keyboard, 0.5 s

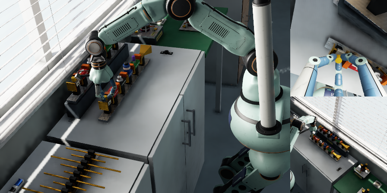R -245 907 1289, 0 100 1, 35 -1 94, 12, tips 0 -14 146, 12 7 146, -13 7 146. Base. Camera 1002, -5 58 81, 100 9 0

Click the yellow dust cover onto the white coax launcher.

> f10 z6 thumb 0 17 -12 index -19 -12 -19 middle 19 -11 -18
